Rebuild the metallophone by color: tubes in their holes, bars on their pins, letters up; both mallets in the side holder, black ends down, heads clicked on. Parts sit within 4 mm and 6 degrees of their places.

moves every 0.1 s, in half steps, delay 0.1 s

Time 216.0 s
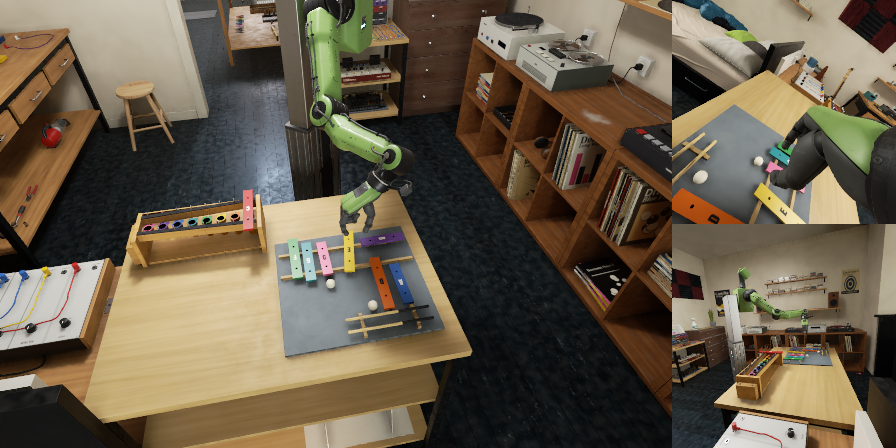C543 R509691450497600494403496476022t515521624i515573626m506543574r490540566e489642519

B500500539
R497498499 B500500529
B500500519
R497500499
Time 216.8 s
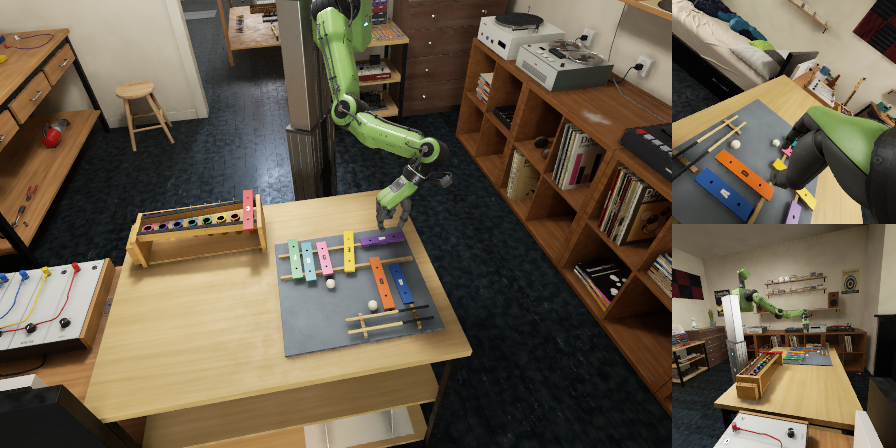C543 R530691453498600494406496466022t515521624i515573626m506543574r490540566e504642520

hold
R500502500
R500510500e500510500
R500522500e500524500
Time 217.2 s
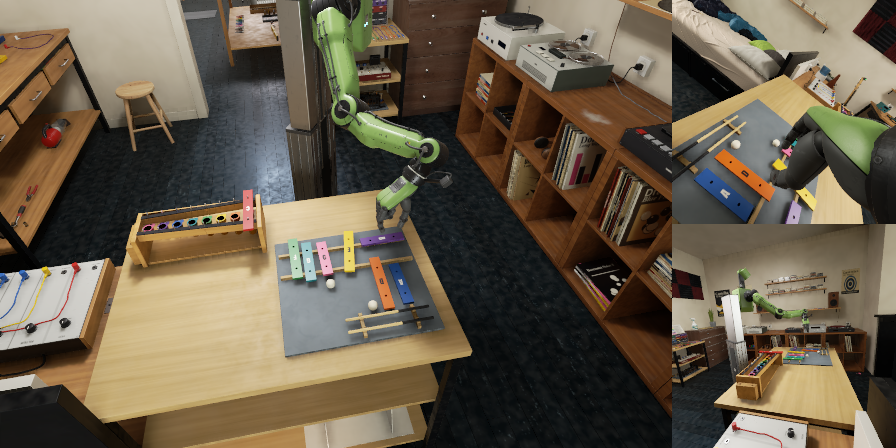C543 R530691453498600494406496466022t515521624i515573626m506543574r490540566e504642520

R501536502e500538500
R500546500e500544500
R500554500e501546502
R500552500e501546502
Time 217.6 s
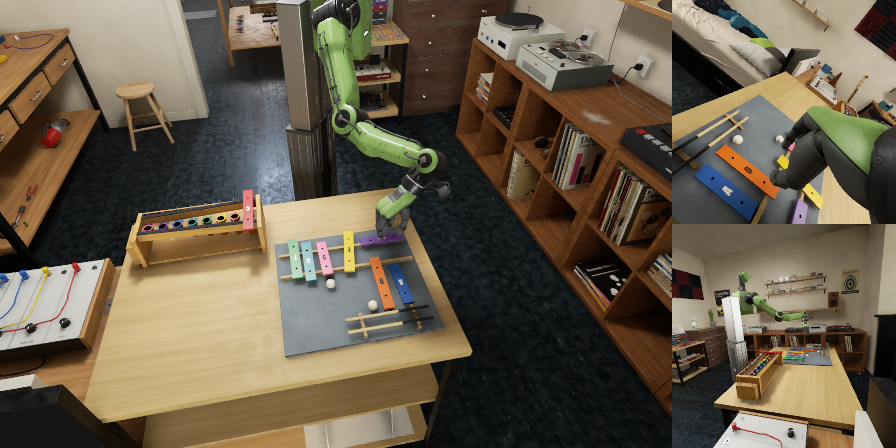C543 R530700453498600494406496466022t515521624i515573626m506543574r490540566e504649520

R501548502e501544502
R501544502e500542500
R500538500e500540500
R500538500e500540500
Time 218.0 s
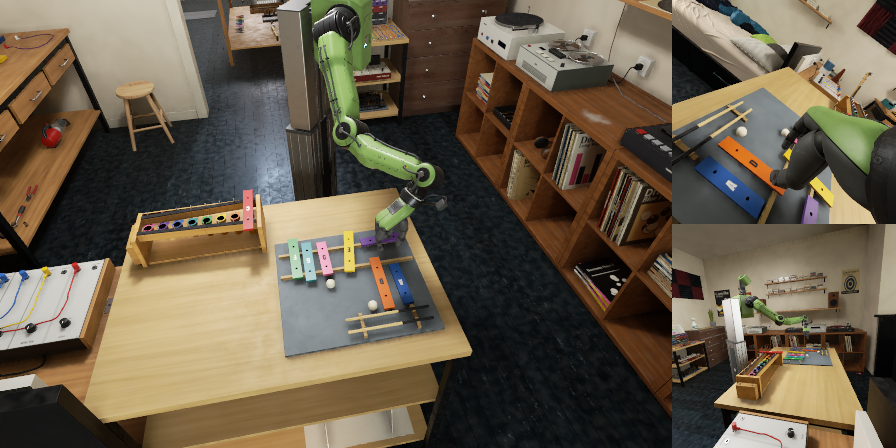C543 R530711453498600494406496466022t515521624i515573626m506543574r490540566e504659520

R502538499e500540500
R502542499e500542500
R500544500e500544500
R500544500e500544500
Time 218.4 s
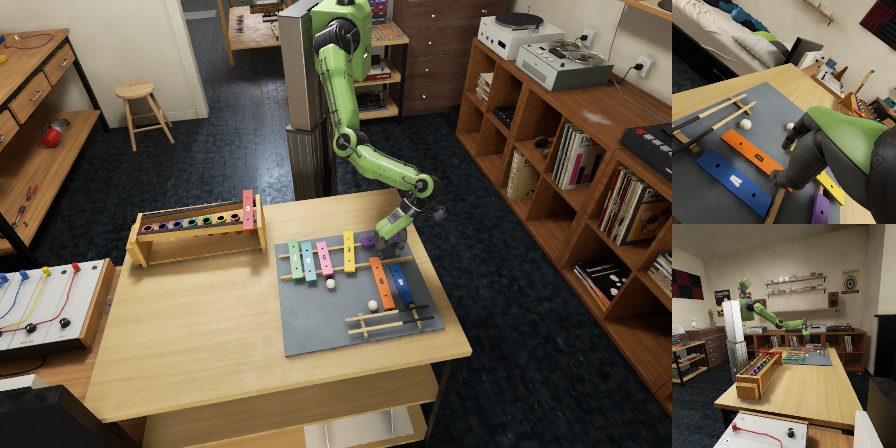C543 R530720453498600494406496466022t515521624i515573626m506543574r490540566e504668520

R500544500e500544500
R500542500e500544500
R501534502e499542498
R501522502e499532498
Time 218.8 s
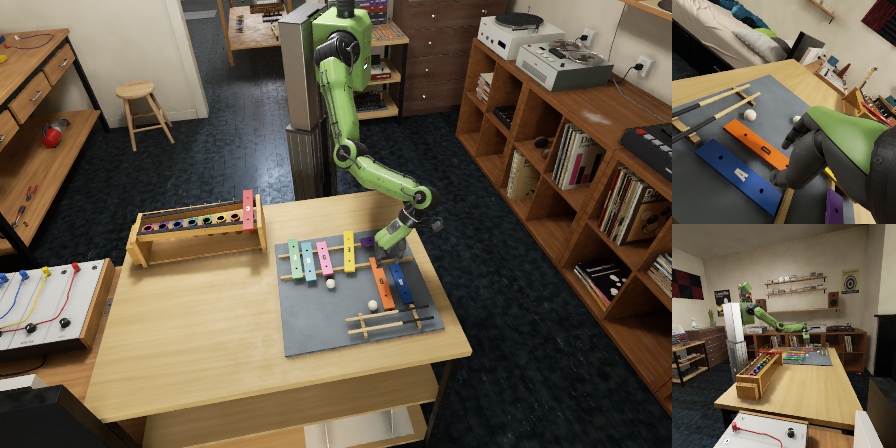C543 R530729453498600494406496466022t515521624i515573626m506543574r490540566e504678520

R500510500
hold
hold
hold
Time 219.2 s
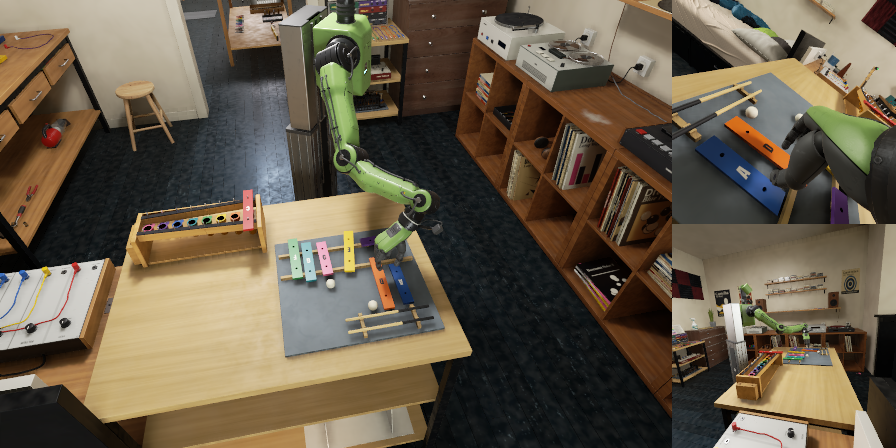C543 R530731453498600494406496466022t515521624i515573626m506543574r490540566e504682520

hold
R488506484499510498500
R477510469498520497500
R474516467497524495500
R476522475497520495500
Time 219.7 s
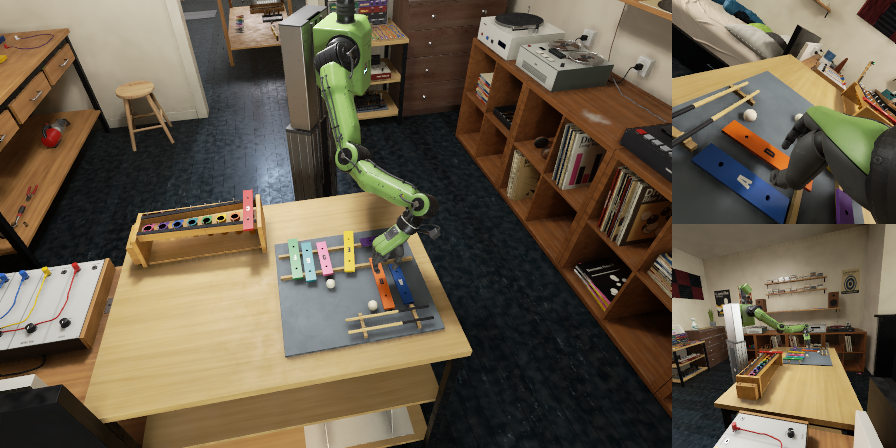C543 R527732450499600493404497472022t515521624i515573626m506543574r490540566e506679518

R485516486498512497500
hold
hold
hold
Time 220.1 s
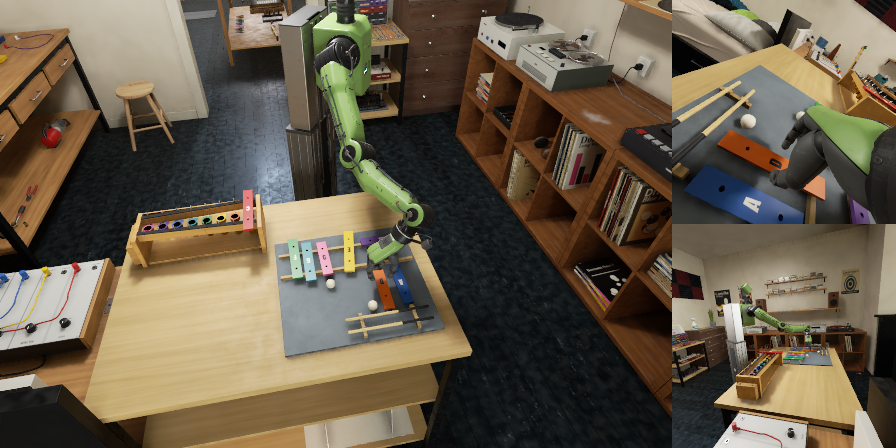C543 R524735446501600492402500482022t515521624i515573626m506543574r490540566e509676517

R499512498499500498500
R499522498
R500526500499500498500
R500522500499500498500
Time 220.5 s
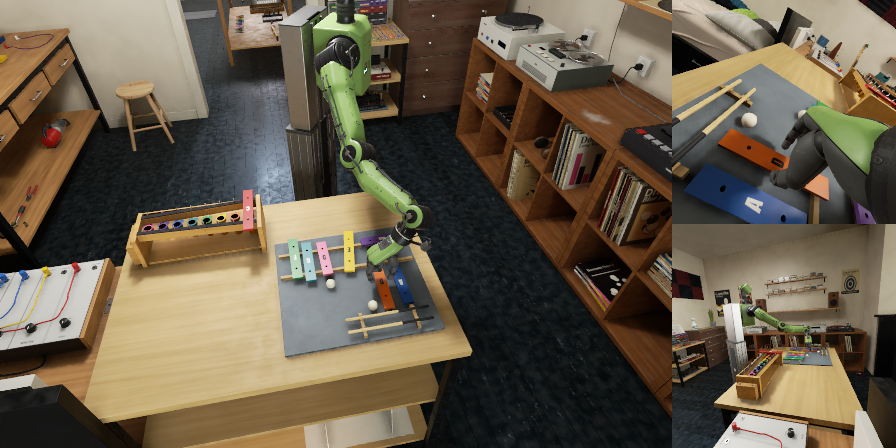C543 R524738446502600492402500482022t515521624i515573626m506543574r490540566e509677517

R501514502
hold
R500500500500500500500
hold
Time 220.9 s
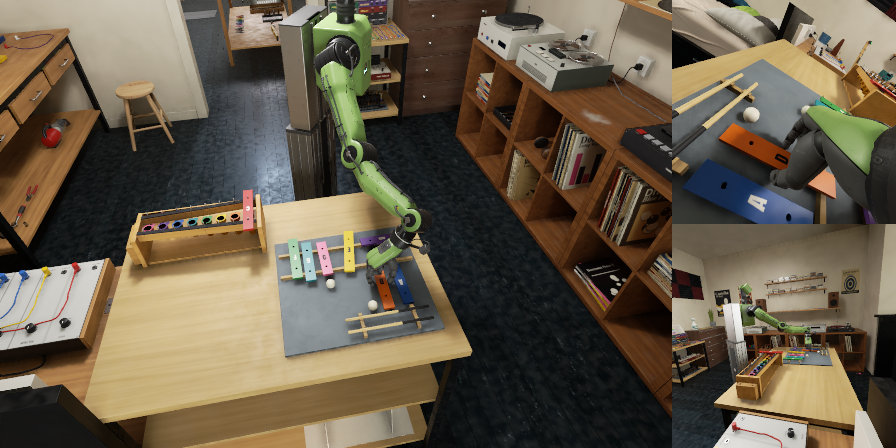C543 R524741446503600492402502482022t515521624i515573626m506543574r490540566e510677517

R500500500t500505500i500495500
hold
Rt500505500i500494500
Ri500496499
Rt501518495i502481494m500500498r500500498
Rt503532488i505468487m500500497r500500497
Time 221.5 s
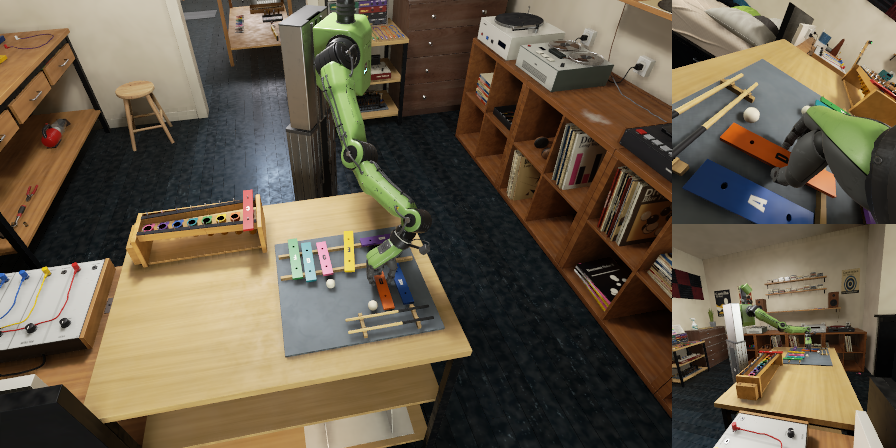C543 R524741446503600492402502482016t515524625i515569625m506543574r490540566e510677517

R500498500t504537484i506465484m500500497
R500486500i506465484m500500497r500500497
R503472501499498503500t503534486i505465485m500500497r500500497
R510464508500492504500t503532487i504467486m500500497
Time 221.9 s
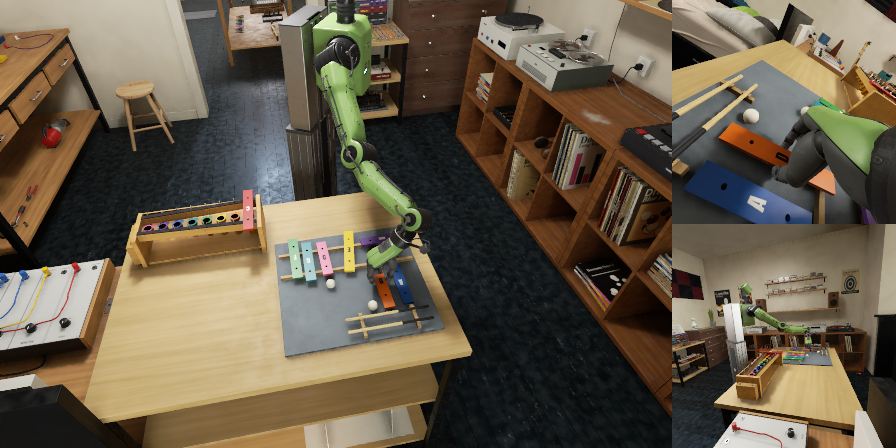C543 R524739446502600492402501482013t515527624i516567625m507544570r490540562e510677517

R516462516500486507500t503529489i504469488m500500497r500500497
R527472526499476505500t503525491i504474490m500500497
R534486534500470504500t503521493i501477492m500500497r500501497
R535496540499468503500t503519494i500479493m500500497r500501497
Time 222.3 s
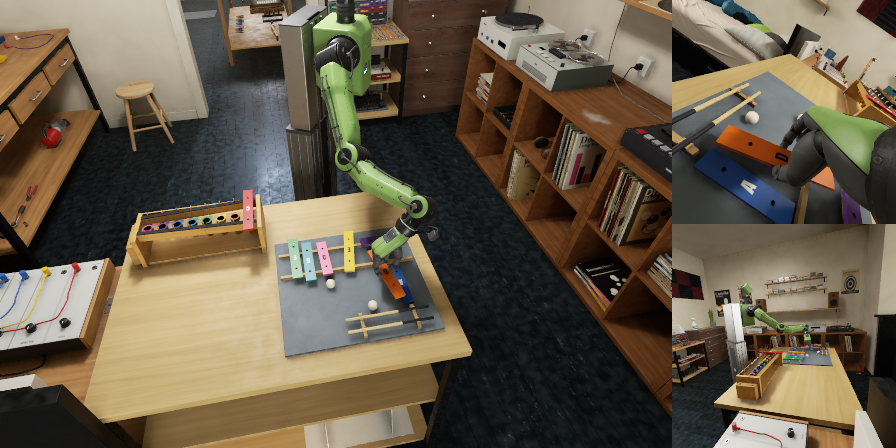C543 R528733450500600491405497469013t515527624i519568626m507544567r490541559e505680519

R533496541499466503500t503518495i500480494m500500497
R528498539499470503500t502517495i502482494m500501498r500501498
R522496533500476500500i503482495
R514498520500486500500t502518495m500501499r499502499
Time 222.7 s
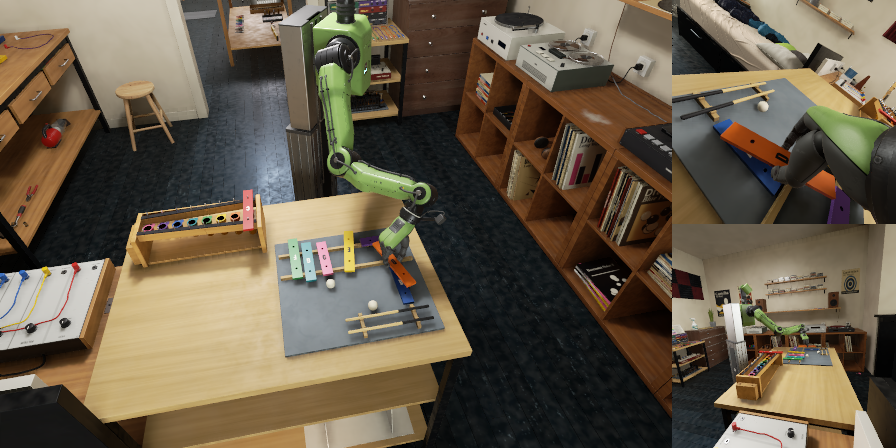C543 R535732458500600490415495448015t516526624i515567625m507544563r490542556e499686523

Rt502522493i504478493
R503500501t502524492i503475491
Rt502525492i503475491
hold
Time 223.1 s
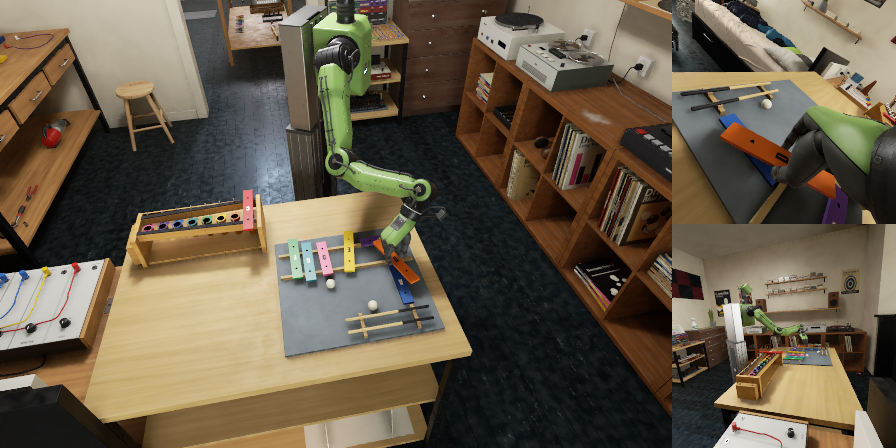C543 R536732460500600490417495444015t516526624i515567625m507545563r489544555e497688524

R500492500
R500480500e500482500
R500466500t502523493i504477492e500466500
R498456501e500458500
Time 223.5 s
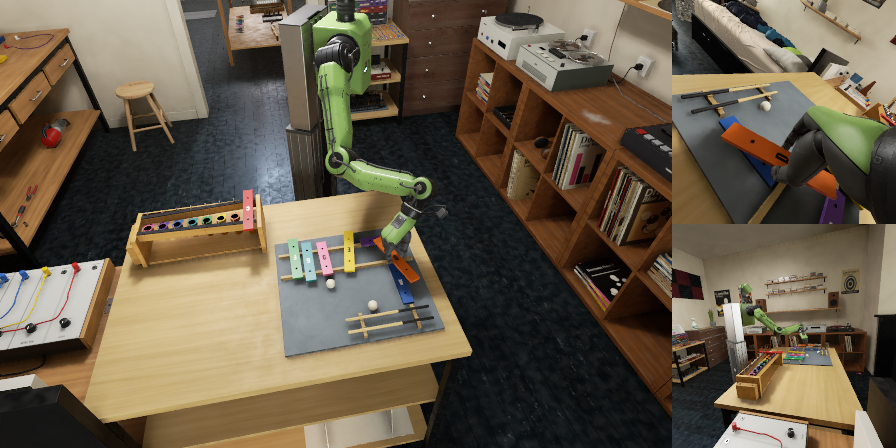C543 R536729460500600490417495444015t516526624i515567625m507545563r489544555e497686523

R499448503e499456498
R500442500t502522494i504478493e499454498
R500450500e499454498
R500454500t501521494e500456500
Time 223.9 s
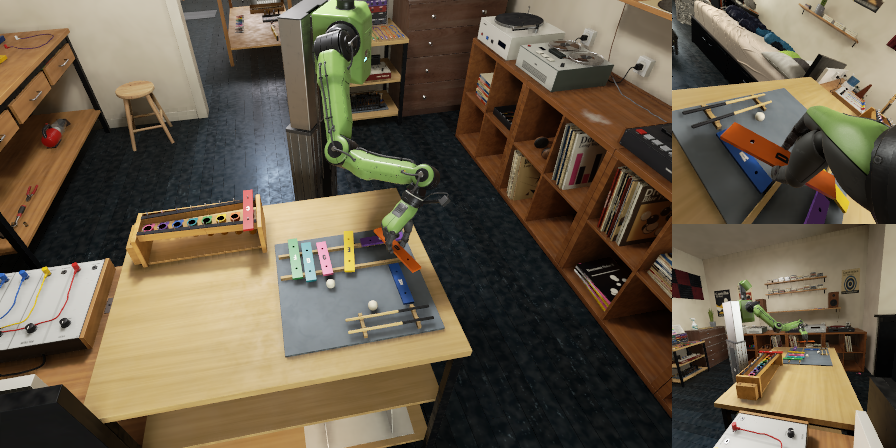C543 R536718460500600490417494444015t516526624i515567625m507545563r489544555e497676523

R498456501i503479493e500456500
R498452501e500456500
R498454501e500456500
R500454500e500456500
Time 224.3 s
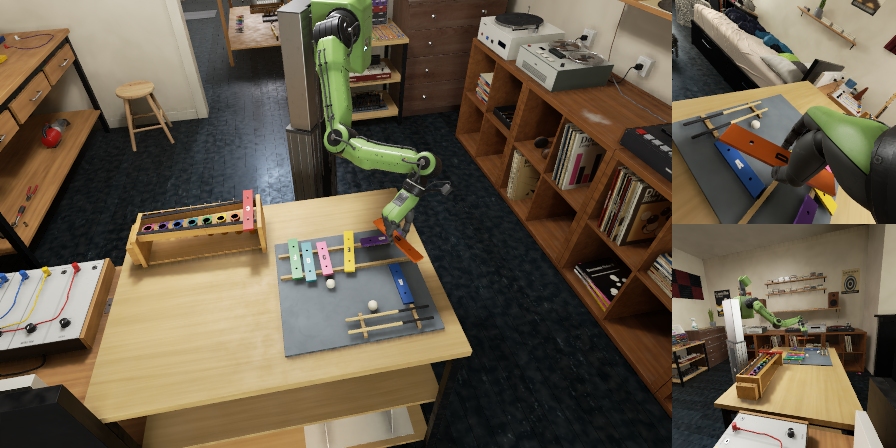C543 R536708460500600490417494444015t515526624i516567625m507545563r489544555e497666523

R501452502e500456500
R501454502e500456500
R500454500e500456500
R498456501e500456500
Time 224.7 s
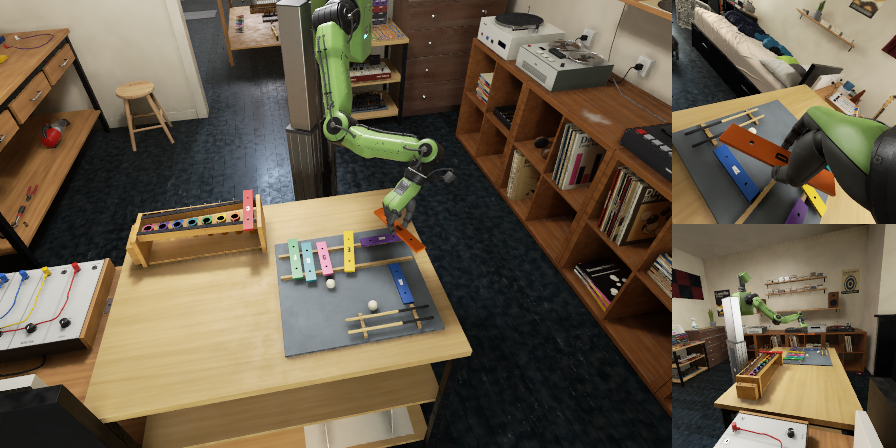C543 R536698460500600490417494444015t515526624i516567625m507545563r489544555e497656523

R498464501e499458503
R501476502e499470503
R501490502t502520494i502480494
hold
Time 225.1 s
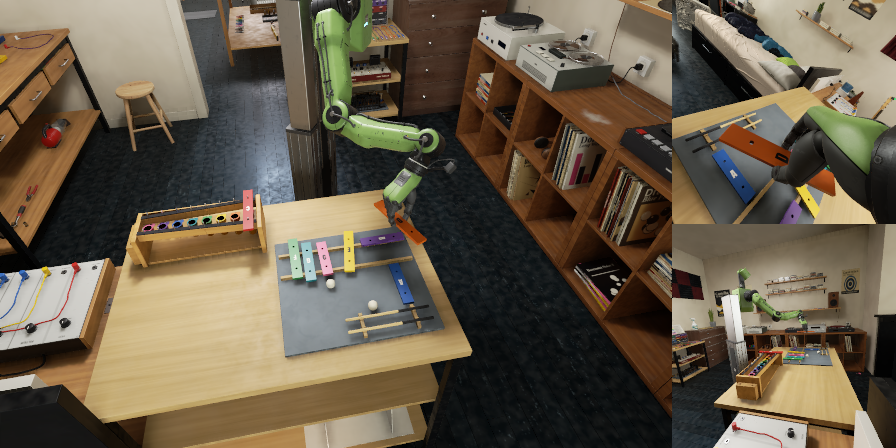C543 R536692460500600490417495444015t515526624i516567625m507545563r489544555e497648524

hold
Rt502519494
Ri503481494
hold
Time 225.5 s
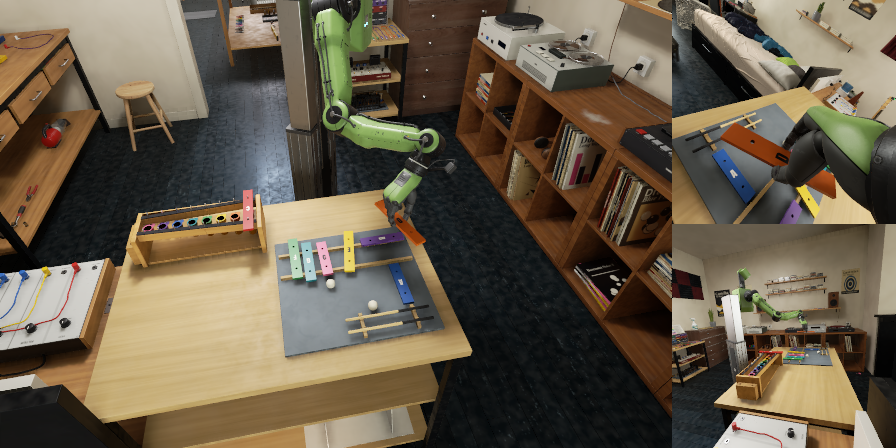C543 R536692460500600490417495444015t516526624i515568625m507545563r489544555e497648524

Rt502518495 B500500495
R500498500t502519494i504480493 B500500486
B500500474
R497498499t501521494i503479494 B500500463
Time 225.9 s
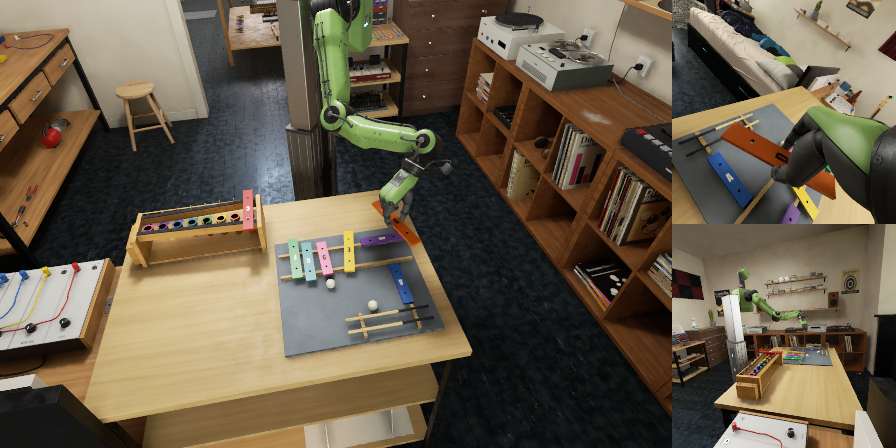C543 R531692459500600490416495447015t516526624i516567625m507545563r489544555e495648523

R496498500t502525492i503477492 B500500454
Rt502528490i503474490 B500500446
Rt502527491 B500500439
R500498500t502525491i504476491 B500500432
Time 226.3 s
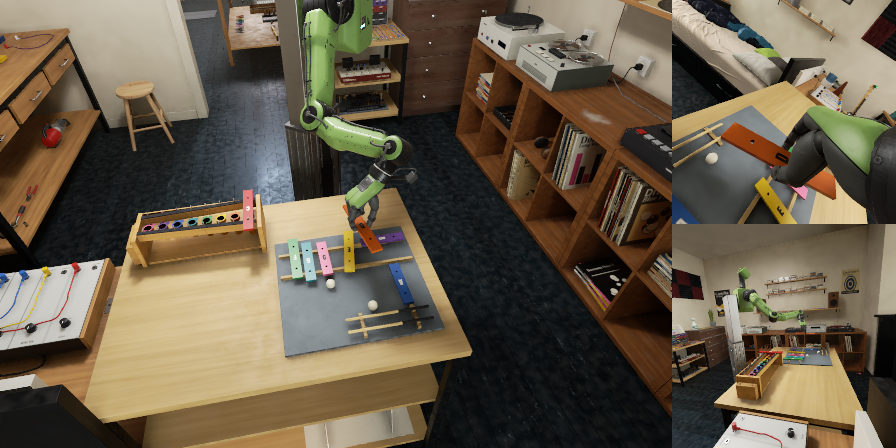C543 R505692455498600490409494459014t516526624i515567625m507545563r489544555e481648524

Rt501524492i504477492 B500500426
Rt501523493i504478493 B500500423
R499498501t501522493i504479493 B500500421
Rt501521494 B500500419
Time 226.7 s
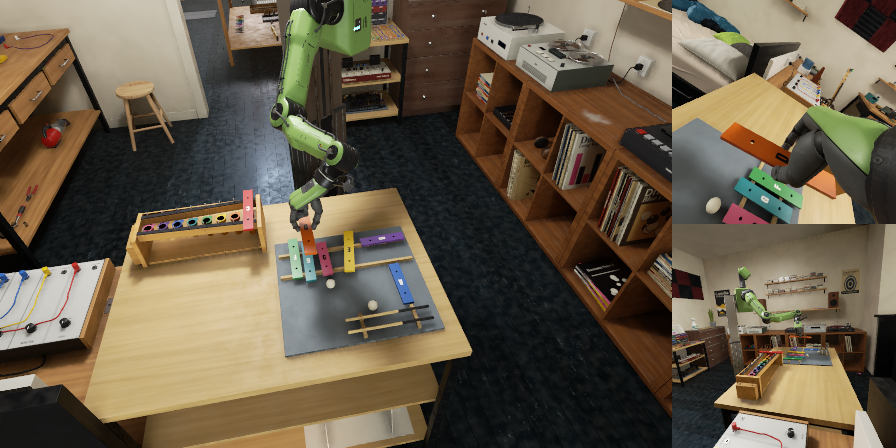C543 R466692456496600491402494481015t516526624i515567625m507545563r489544555e458648528

Rt502520494i503480494 B500500419
Rt502519494 B500500422
Ri502481494 B500500425
B500500430
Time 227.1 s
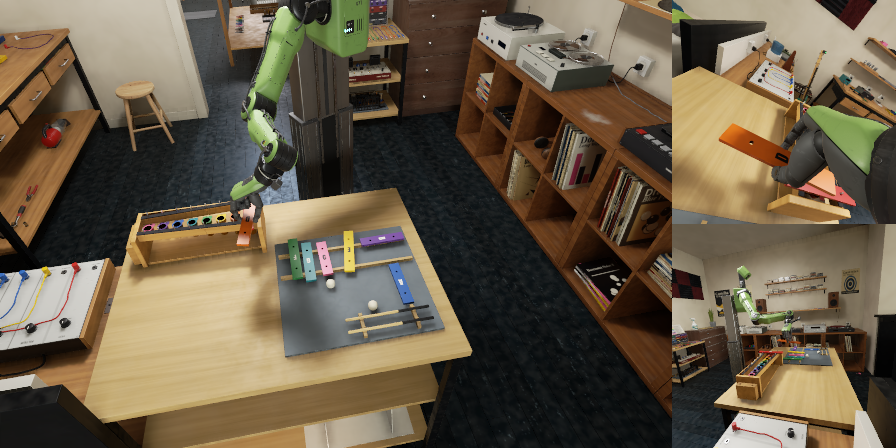C543 R424692467494600492400494504015t515526624i516567625m507545563r489544555e434648539

Rt502521494i502479493 B500500436
Rt502522493i503478492 B500500443
B500500452
R502498500 B500500461
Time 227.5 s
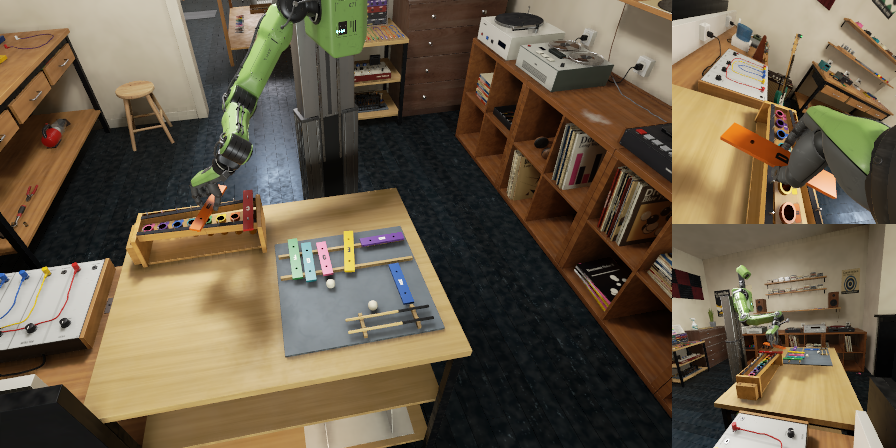C543 R395692482493600493403495523015t515526624i515567625m507545563r489544555e417648552

B500500470
Rt502524492i504477492 B500500480
R502498500i504476492 B500500491
R504498501
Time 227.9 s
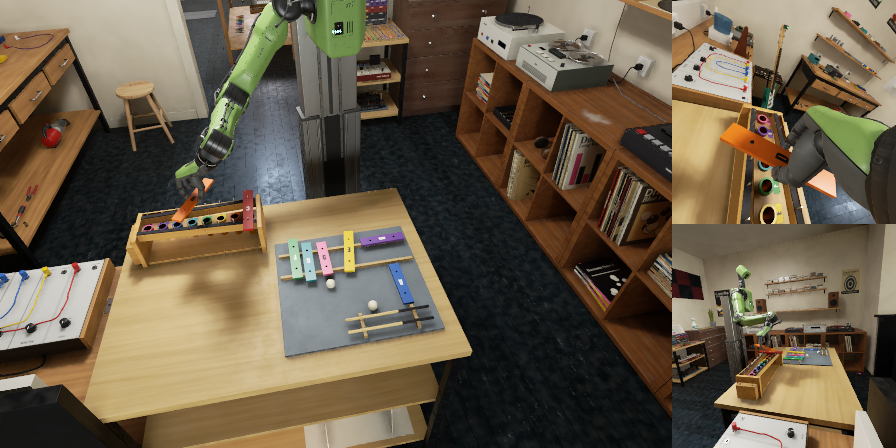C543 R383692490492600494405495531015t515526624i516567625m507545563r489544555e410648560

Rt502525492
hold
Rt502524493
Rt502523493i503477492
R500498500
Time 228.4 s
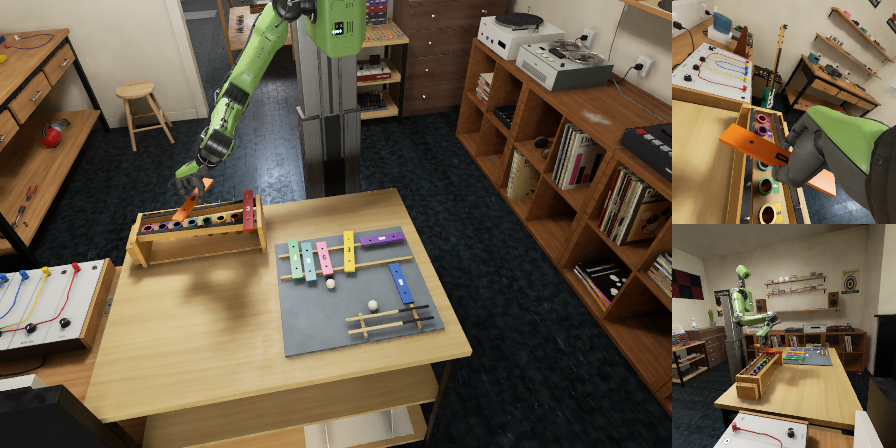C543 R384692490492600494405495531014t515526624i516567625m507545563r489544555e409648560

Rt502521493i502479493
Rt502521494
Rt502520494i503480494
hold
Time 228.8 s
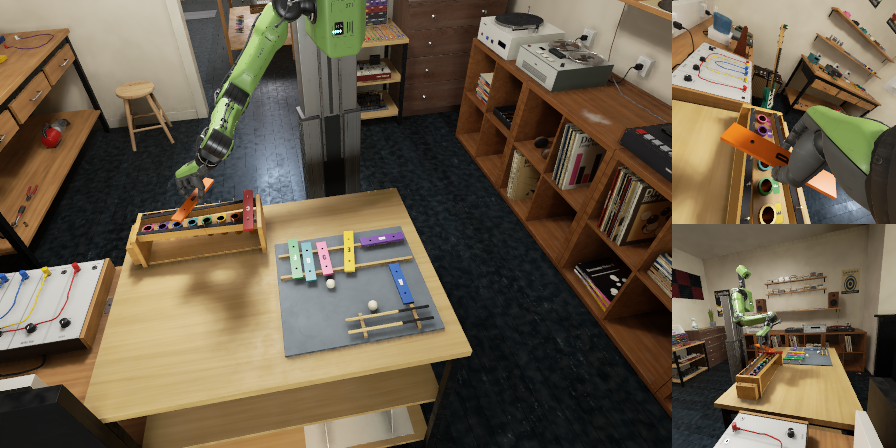C543 R384692490493600494405495531015t515526624i515567625m507545563r489544555e409648560

R514506504500492500500
R529516510498484500500
R542524516498476500500
R552528519496470499500
